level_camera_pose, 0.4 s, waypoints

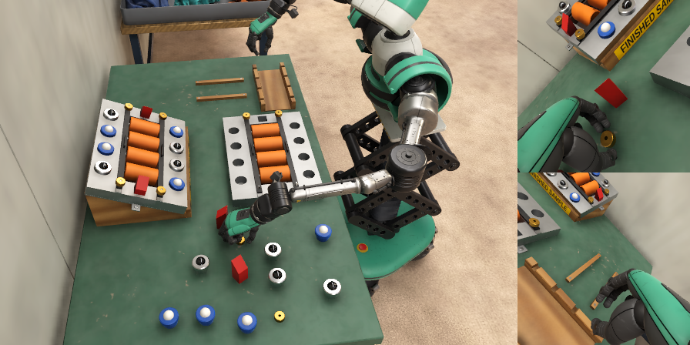R 6 920 1603, -1 100 0, -93 0 -37, 24, tips 15 27 124, 24 66 125, 6 66 126, -10 40 66, -21 39 59. L -53 1050 820, 0 100 0, 99 0 -14, 32, tips 15 -23 124, 23 -71 125, 6 -71 125, -10 -40 66, -22 -39 59. Base. Camera 1061, 0 70 72, 100 0 0
R502730651499600500407500463024t500500500i500500500m500500500r500500500l500500500 L487763455500600500599500486032t500500500i500500500m500500500r500500500l500500500 B500500500

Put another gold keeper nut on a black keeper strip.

L487763455500600500599500486023t501491499i500505499m500504499r500500499l500500499
